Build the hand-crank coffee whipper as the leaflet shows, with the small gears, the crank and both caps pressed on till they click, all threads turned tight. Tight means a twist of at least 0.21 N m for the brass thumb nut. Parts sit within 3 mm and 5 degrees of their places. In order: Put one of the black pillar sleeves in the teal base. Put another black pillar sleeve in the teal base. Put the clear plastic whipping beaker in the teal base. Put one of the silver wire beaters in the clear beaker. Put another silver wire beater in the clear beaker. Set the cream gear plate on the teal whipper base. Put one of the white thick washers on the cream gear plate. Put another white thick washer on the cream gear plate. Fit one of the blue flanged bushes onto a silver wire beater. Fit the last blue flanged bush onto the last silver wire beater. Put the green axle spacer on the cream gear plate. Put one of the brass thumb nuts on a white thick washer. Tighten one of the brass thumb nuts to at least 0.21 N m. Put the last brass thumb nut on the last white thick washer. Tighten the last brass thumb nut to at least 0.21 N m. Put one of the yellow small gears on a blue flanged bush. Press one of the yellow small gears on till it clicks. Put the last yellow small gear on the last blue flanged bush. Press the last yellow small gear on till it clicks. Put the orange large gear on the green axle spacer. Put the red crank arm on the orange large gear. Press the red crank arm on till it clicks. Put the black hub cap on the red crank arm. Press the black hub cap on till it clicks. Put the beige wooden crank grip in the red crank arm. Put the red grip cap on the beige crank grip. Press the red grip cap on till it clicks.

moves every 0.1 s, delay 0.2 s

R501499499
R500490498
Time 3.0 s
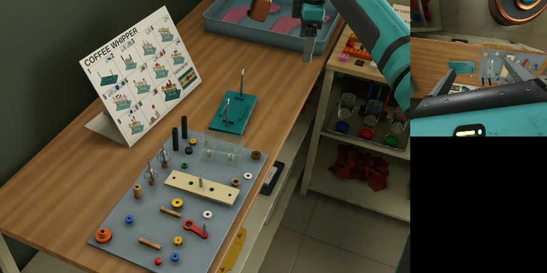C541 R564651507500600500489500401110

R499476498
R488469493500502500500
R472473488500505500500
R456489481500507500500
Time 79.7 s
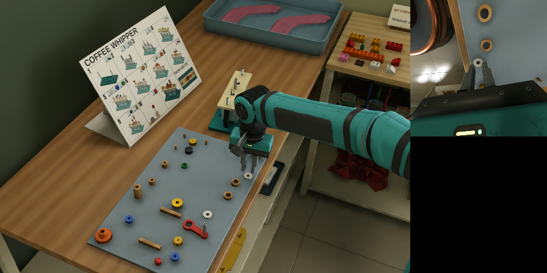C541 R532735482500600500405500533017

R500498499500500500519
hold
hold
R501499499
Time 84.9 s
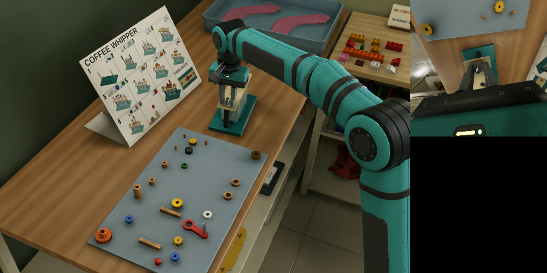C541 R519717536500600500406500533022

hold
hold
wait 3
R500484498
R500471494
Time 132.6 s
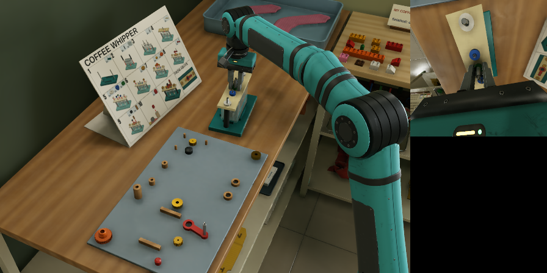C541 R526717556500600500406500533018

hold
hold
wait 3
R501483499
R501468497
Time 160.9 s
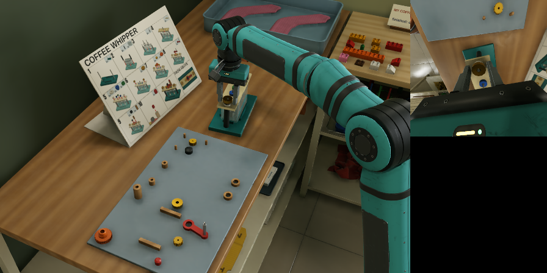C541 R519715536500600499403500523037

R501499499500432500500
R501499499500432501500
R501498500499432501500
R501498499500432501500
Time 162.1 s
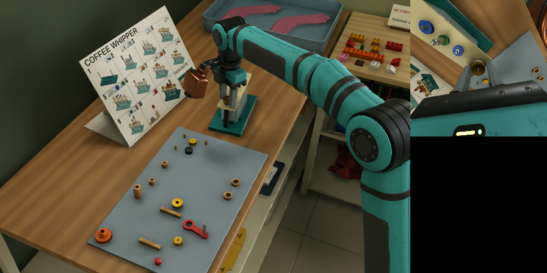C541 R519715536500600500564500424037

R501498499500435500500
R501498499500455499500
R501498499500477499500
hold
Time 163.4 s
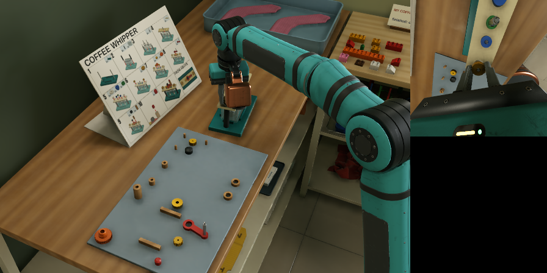C541 R519715536500600500599500516029

R500499499500536500500
R500499499500553500500
R500499499500564500500
R501499499500567500500
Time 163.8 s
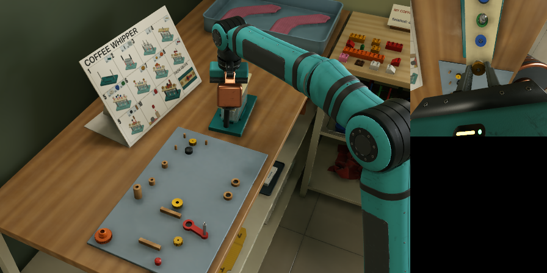C541 R519715536500600500599500488028

R501499499500568500500
R501499499500568500500
R501499499500568500500
R501499499500568500500
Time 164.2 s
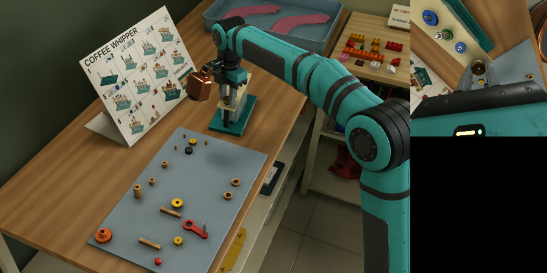C541 R519715536500600500559500419028

R501499498500568500500
R501499498500568500500
R501499498500568500500
R501499498500569500500
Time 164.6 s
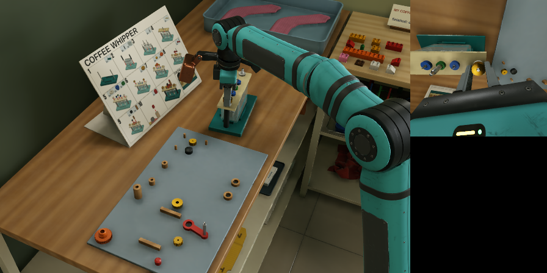C541 R519715536500600500480500402028

R501499498500569500500
R501499498500568500500
R501499498500568500500
R501499498500568500500
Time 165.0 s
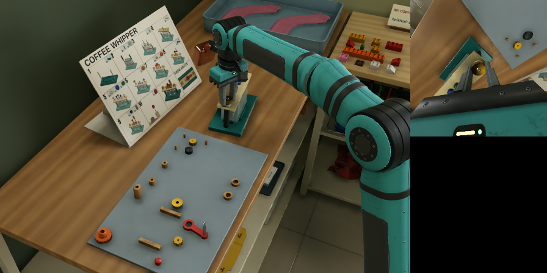C541 R519715536500600500414500449028

R501499498500568500500
R501498498500568500500
R500498498500568500500
R500498498500568500500
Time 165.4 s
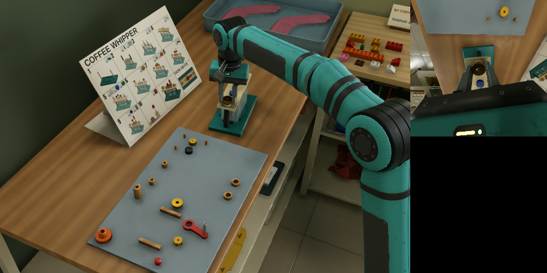C541 R519715536500600500404500529028

R500498498500568500500
R500498498500568500500
R500498498500569500500
R500498498500568500500
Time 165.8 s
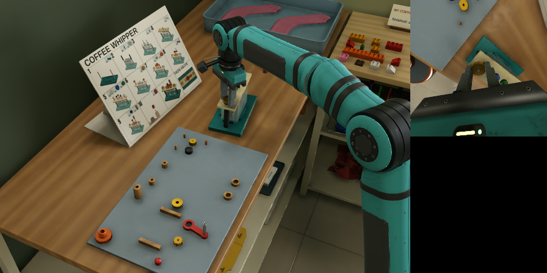C541 R519715536500600500457500590028

R500498498500568500500
R500498498500564500500
R500498499500545500500
R500498499500523500500
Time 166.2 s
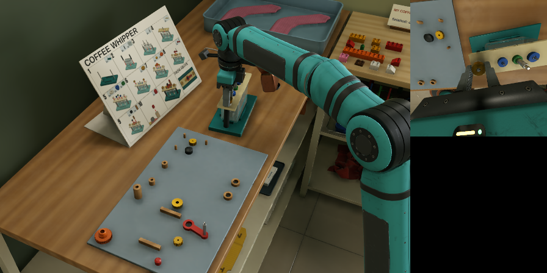C541 R519715536500600500538500592028

hold
hold
hold
R500498499500492500510
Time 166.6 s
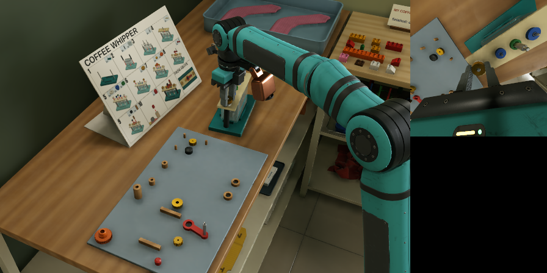C541 R519715536500600500564500577028

R500499499500482500509
R500499499500464500500
R501499499500449500500
R501498499500439500500
R501498499500435500500
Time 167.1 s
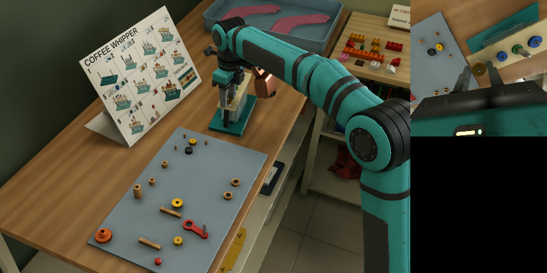C541 R518716536500600500548500587037

R501498499500435500500
R501498499500435500500
R501498499501435501500
R501498499501435501500
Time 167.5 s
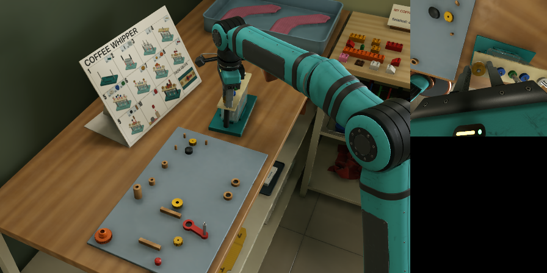C541 R519716536500600500474500597037

R501499498501435501500
R501499499500436500500
R501499499500436500500
R501498499500436500500
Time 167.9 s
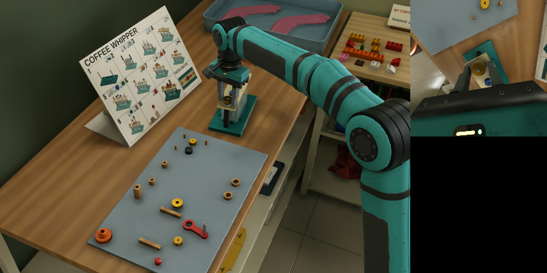C541 R519715536500600500413500550037

R501498499500435500500
R501498499500435501500
R501498499500435501500
R501498499500435501500
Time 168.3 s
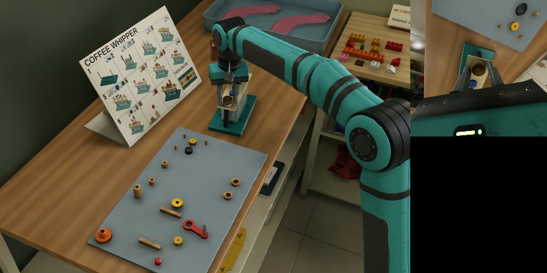C541 R519716536500600500404500474037

R501498499500435500500
R501499499500435500500
R501499499500436500500
R501499499500436501500
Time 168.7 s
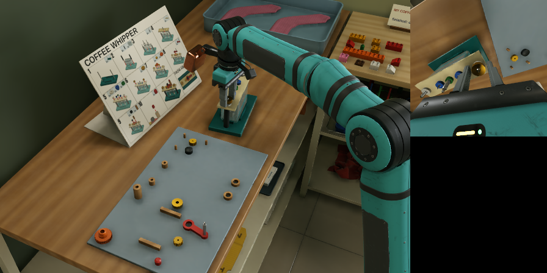C541 R519715536500600500452500412037

R501498499500435501500
R501498499500435500500
R501498499500435500500
R500498499500436500500
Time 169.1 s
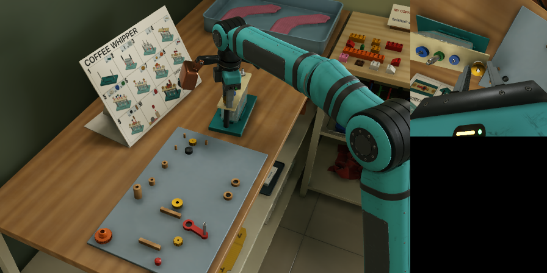C541 R519716536500600500528500404037

R500498499500435500500
R501498499500439500500
R501499499500457499500
hold
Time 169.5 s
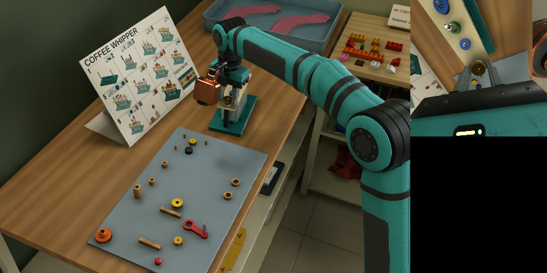C541 R519715536500600500588500453037

R500499499500494500500
hold
R501498499
hold
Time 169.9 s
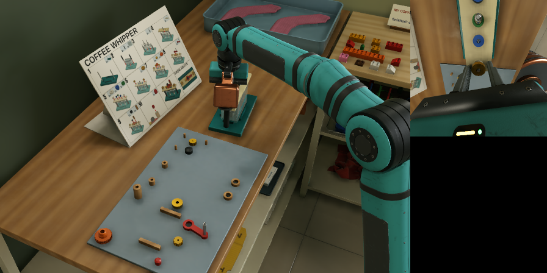C541 R519716536500600500599500489037

R501498499500501500463
hold
R501498499500500500500
hold
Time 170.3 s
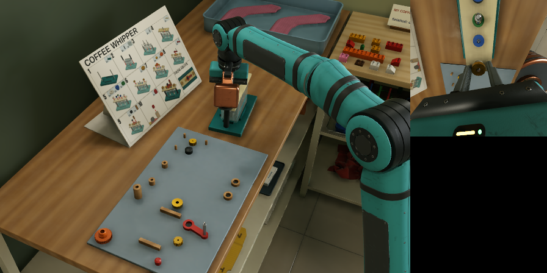C541 R519716536500600500599500488029

R501498499500501500500
R501499499500508500500
R500499499500518500500
R500499499500534500500
R500499499500549500500
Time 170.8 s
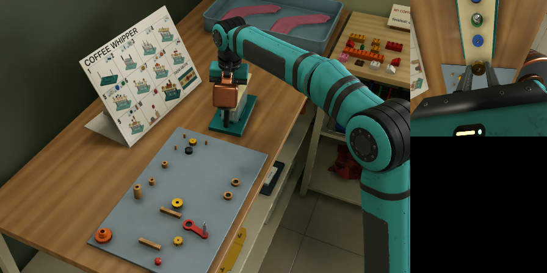C541 R519716536500600500599500484028

R501499499500559500500
R501499499500563500500
R501499499500563500500
R501499499500563500500
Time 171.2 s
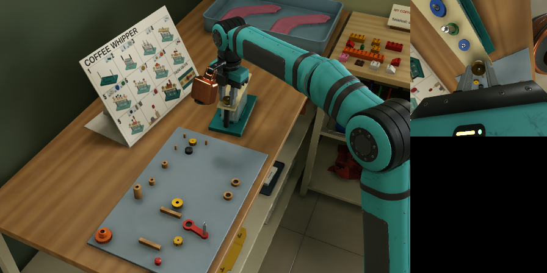C541 R519716536500600500573500432028

R501499499500563500500
R501499498500563500500
R501499498500563500500
R501498498500563500500
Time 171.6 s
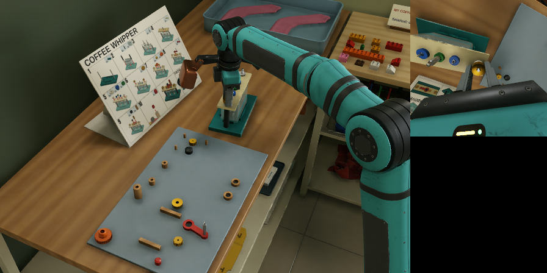C541 R519716536500600500505500400028

R501498498500563500500
R501498498500563500500
R501498498500563500500
R501498498500563500500
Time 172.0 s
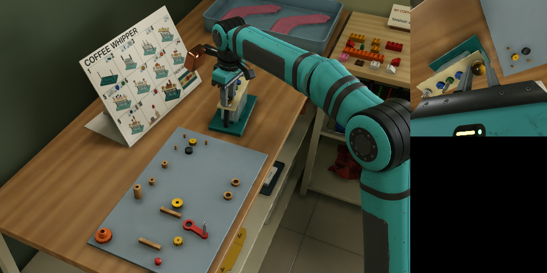C541 R519716536500600500434500425028

R501498498500563500500
R501498498500563500500
R500498498500564500500
R500498498500564500500
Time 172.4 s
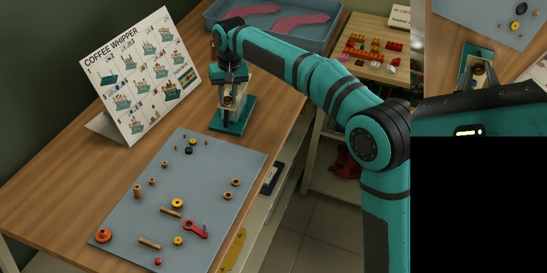C541 R519716536500600500400500493028

R500498498500563500500
R500498498500563500500
R500498498500563500500
R500498498500560500500
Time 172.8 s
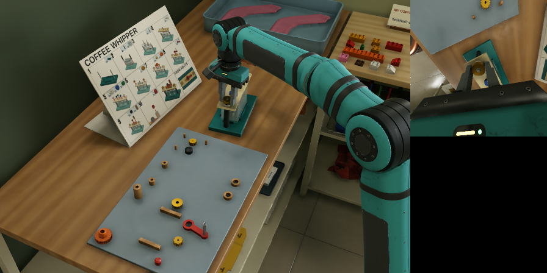C541 R519716536500600500424500565028

R500498498500542500500
hold
R500498498500507500500
hold
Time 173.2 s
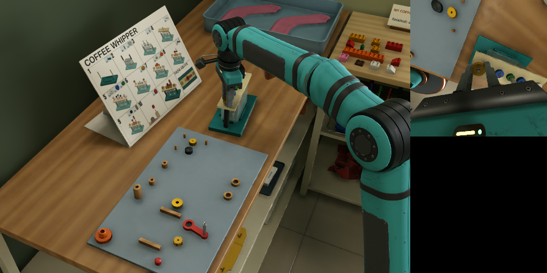C541 R519716536500600500476500597028

hold
R501498498500502500511
hold
R501498499
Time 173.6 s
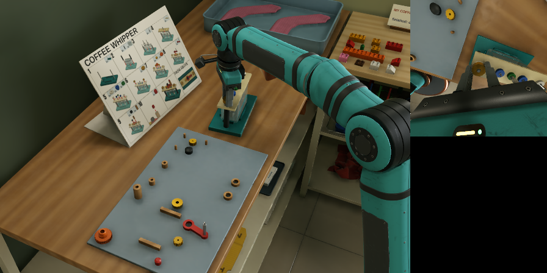C541 R519716536500600500478500598028

hold
hold
hold
hold
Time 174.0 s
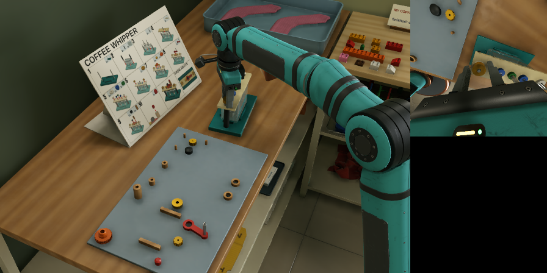C541 R519716536500600500480500598039

R500484498
R499471496500499501500
R496463488500498501500
R493468480500495500500
R490480474500489500500
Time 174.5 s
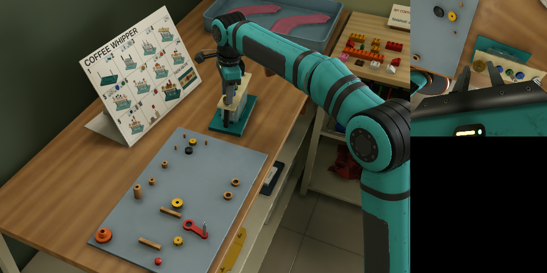C541 R518710535500600500479500598039

R488491471500483500500
R486501465500479500500
R483506458500478500500
R481508454500478500500
